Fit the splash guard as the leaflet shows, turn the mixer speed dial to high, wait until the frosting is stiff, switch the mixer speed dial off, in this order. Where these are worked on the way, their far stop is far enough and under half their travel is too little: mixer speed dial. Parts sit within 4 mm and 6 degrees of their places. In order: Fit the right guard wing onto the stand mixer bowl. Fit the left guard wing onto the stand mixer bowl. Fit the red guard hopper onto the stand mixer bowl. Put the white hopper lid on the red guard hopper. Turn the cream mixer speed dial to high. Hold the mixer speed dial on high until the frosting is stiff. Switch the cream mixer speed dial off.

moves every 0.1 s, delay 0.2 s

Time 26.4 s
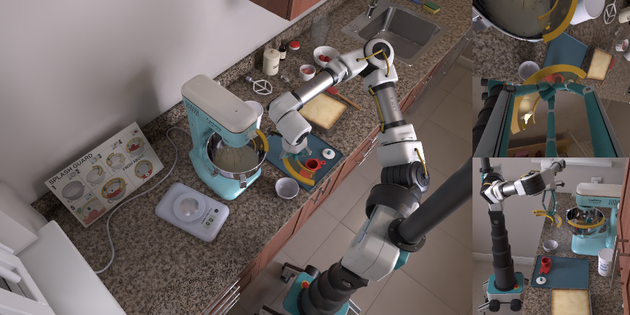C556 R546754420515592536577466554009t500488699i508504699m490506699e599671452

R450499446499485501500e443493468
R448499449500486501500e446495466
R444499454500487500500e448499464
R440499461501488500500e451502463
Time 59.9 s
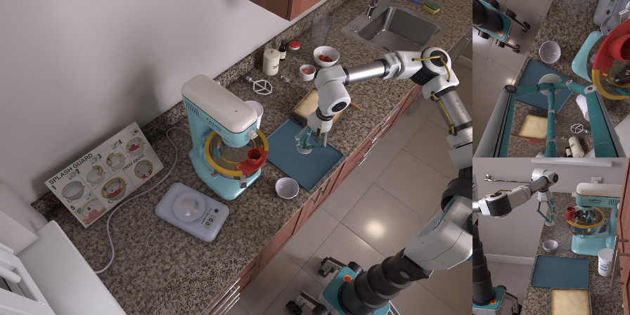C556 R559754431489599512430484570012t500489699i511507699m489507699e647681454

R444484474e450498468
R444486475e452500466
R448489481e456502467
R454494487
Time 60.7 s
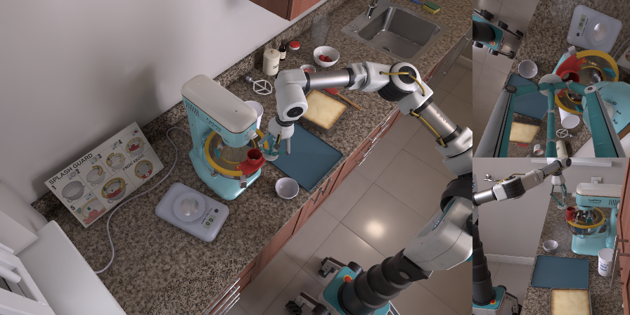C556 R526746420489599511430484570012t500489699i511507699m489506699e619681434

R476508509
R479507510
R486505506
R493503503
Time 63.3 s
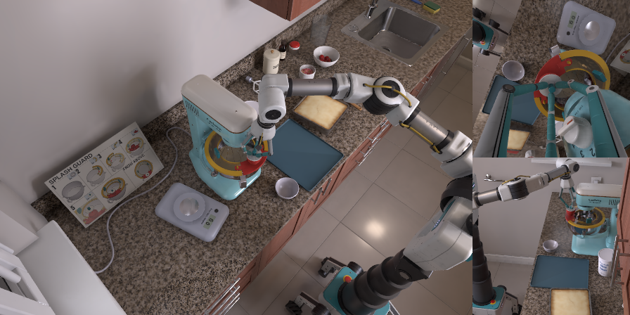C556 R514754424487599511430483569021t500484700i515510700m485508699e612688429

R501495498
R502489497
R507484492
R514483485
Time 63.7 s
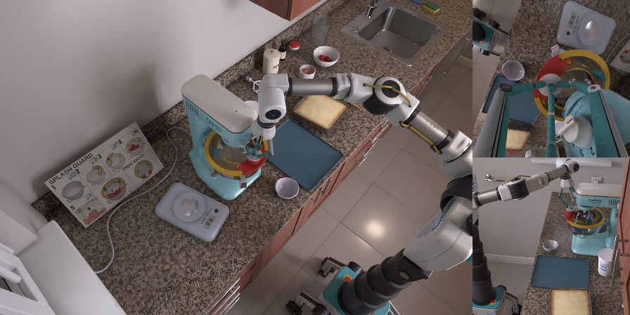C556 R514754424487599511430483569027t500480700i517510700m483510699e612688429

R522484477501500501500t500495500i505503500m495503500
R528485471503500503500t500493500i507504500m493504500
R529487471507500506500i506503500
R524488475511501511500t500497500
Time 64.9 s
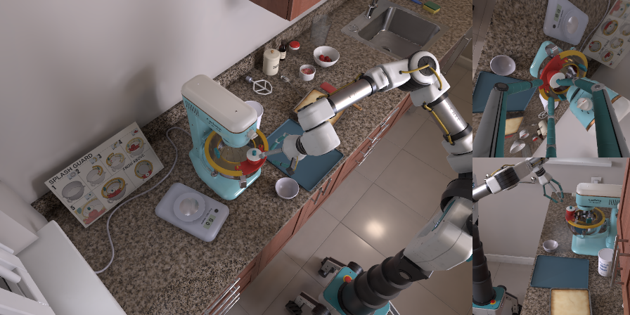C556 R527742412458581541443441557042t500473700i524514700m476514699e628667433

R500495498517500517500
R498495499517500517500
R496496501518500517500
R495496503518500518500
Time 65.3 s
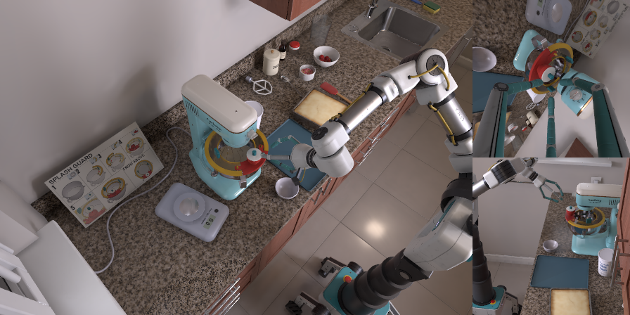C556 R526740413444563555456422544042t500473700i524514700m476514699e629660428

R493496505518500518500
R492496506517500518500
R491496507517500517500
R490496507518500517500
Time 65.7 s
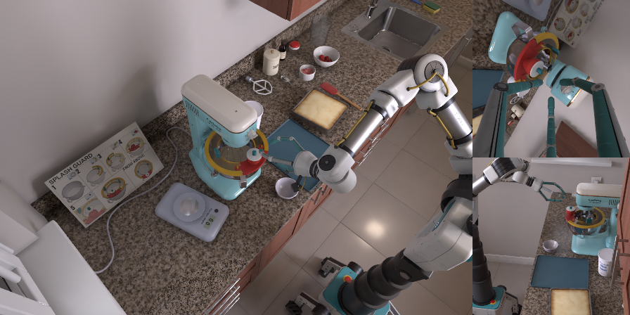C556 R524737416433536566475407525042t500473700i524514700m476514699e623658418

R490496507517500517500
R491496506516500516500
R493497504513500513500
R496498502
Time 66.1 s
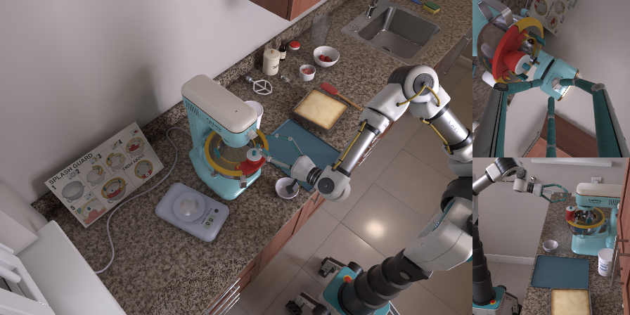C556 R520734418429513570490401509042t500473700i524514700m476514699e617660413

R498498500504500504500
hold
hold
hold
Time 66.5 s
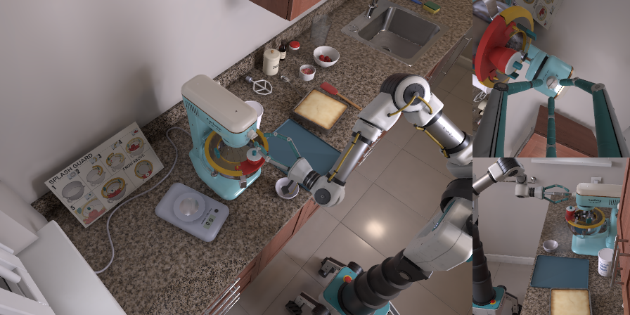C556 R519733420429500570500400500042t500473700i524514700m476514699e612664408

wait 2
R495499503t500502499i497498499m502499499
R490499508500500501500t500509498i489494497m511494497
R486499512t500502500i497498500m502499500
R485499513t500508498i490494497m510494497
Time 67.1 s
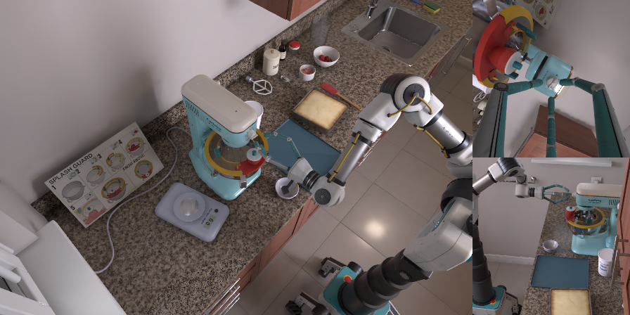C556 R519733420429500570500400500041t500473699i523513699m477513699e612664408

R486499513t500496501i505503502m495503502
R488499511t500497501
R490500511t500499501i503501503m498501502
Rt500504501i501500501m503498501
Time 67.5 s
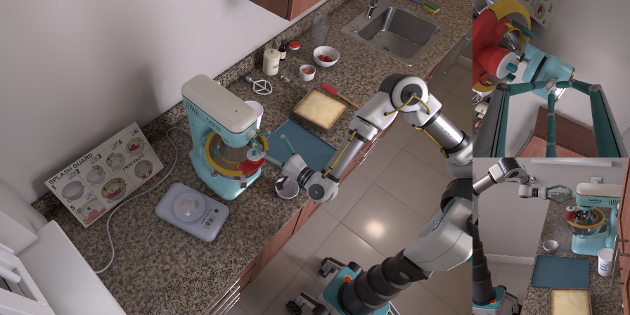C556 R514733424429499570501400499028t500478698i516510697m483510698e611665410

hold
Rt500504500m500501500
Rt500506500m500501500
Rt500506500
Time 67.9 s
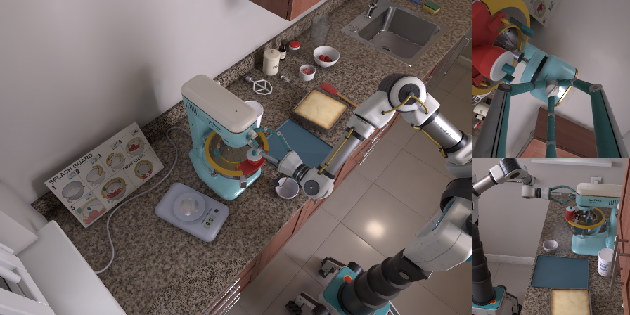C556 R512733427429499570501400500031t500480700i521512700m482510700e611666411

Rt500503499i495497498m505497498
Rt500509496i484491495m515491495
Rt500517492i475485490m524486490
Rt500521492i473484489m526486490
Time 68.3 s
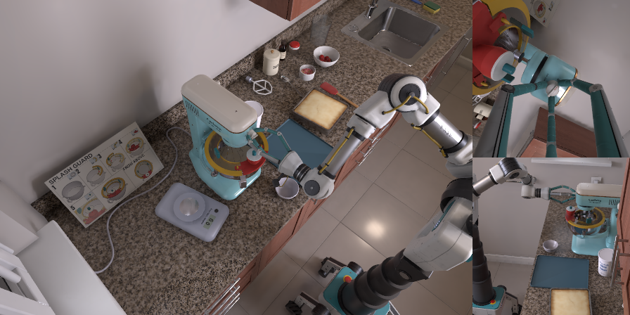C556 R512733427429500570500400500029t500483700i520512700m482511700e611666411

R500498497498500503500t500514496i483488494m518491494
R500498497484500516500t500515495i482485493m520490493
R500498497468499531500t500518494i480484491m522489491
R500499498455499544500t500516495i482487493m519490493e505526535
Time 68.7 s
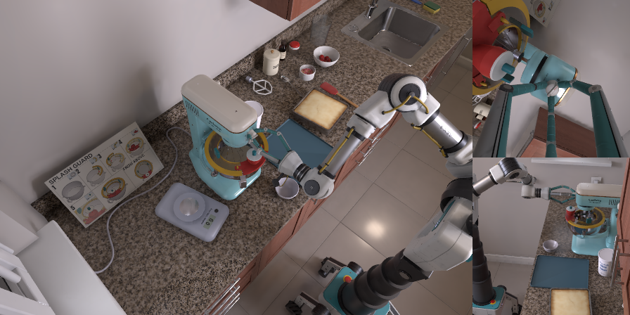C556 R512733427429499570502400501024t500484699i517511699m484509699e611667412

R500499497449499550500t500518493i478487491m520487491e503521525
R500498497448500552500t500520493i475486490m522485491e501512513
R500498497447500552500t500518494i478488492m517487493e500504504
R500498498447500552500t500519493i476486490m520486491e500502502
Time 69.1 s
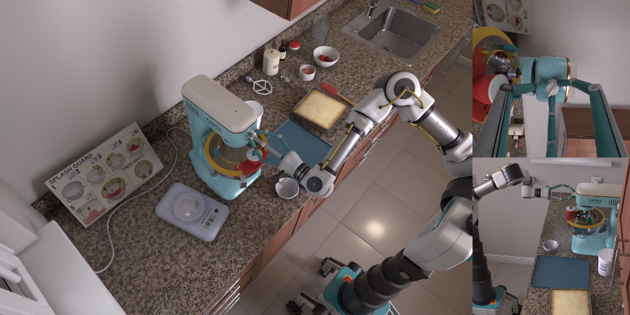C556 R512733427429500570539417539024t500483699i519509699m486510699e613672420

R501498498447500552500t500514496i482490494m513489495e501502503
R501498498447500552500t500516495i480489493m516488494e501503503
R501499499447500552500t500519493i477487491m519487492e500501501
R501499499447500552500t500517494i480489492m517488493e500499499
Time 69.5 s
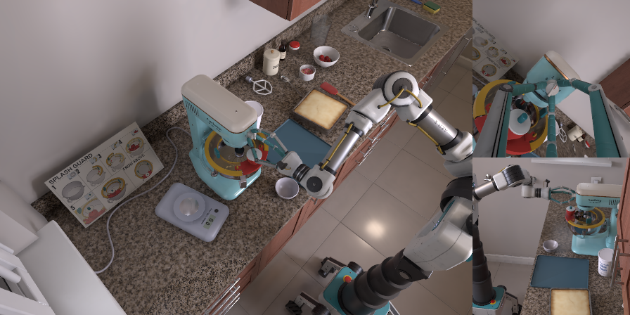C556 R511733427429499570569485570024t500483699i518510699m485510699e613673421

R501499499447500552500t500519493i478487491m519487492e500500500
R502500499447500552500t500521493i475485490m521485491e500502502
R502500499449500550500e501504505
R502500499463500536500t500520493
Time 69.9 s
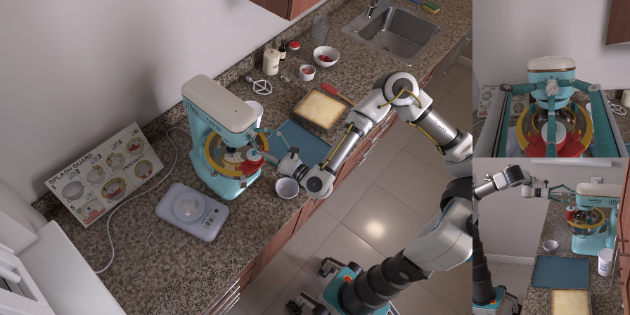C556 R511733426429499570549570551024t500483699i519509699m485510699e613673421

R502501499479500520500i475486490
hold
hold
hold
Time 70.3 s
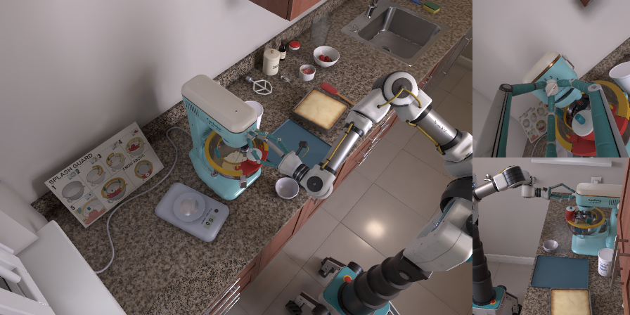C556 R511733427429499570517597519024t500483699i518509699m485509699e613675422

hold
hold
hold
hold
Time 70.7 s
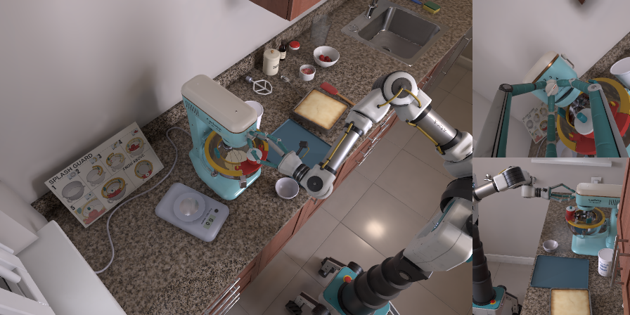C556 R511733427429499570515597517024t500483699i518509699m485509699e613675423

Ri476486490m520485491
hold
hold
hold
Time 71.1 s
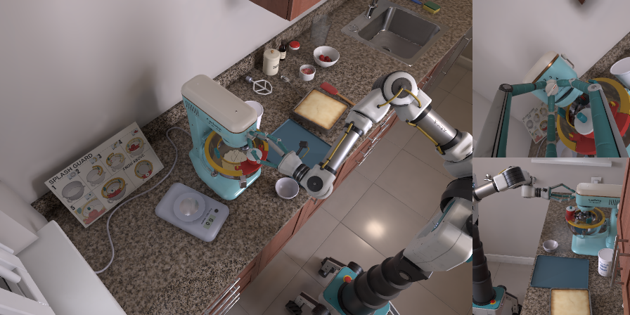C556 R511733427429499570515597517024t500483699i518509699m485509699e613675423

hold
hold
hold
Rt501521492m519484491
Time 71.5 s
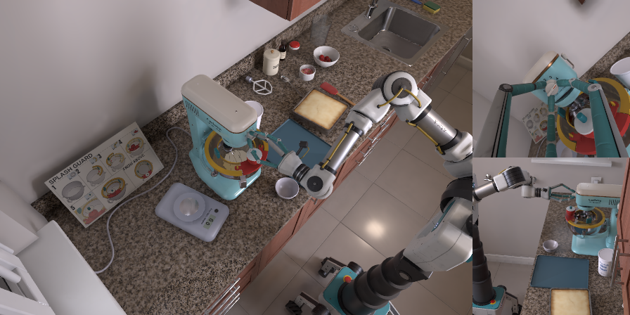C556 R511733427429499570515597517024t500483699i518509699m485509699e613675423

hold
hold
hold
hold
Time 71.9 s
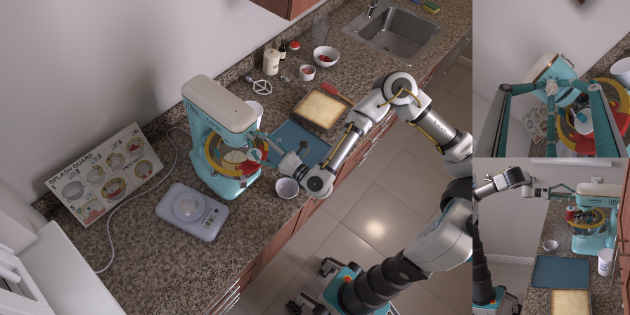C556 R511733427429499570515597517024t500482699i518508699m485508699e613675423

hold
hold
hold
hold
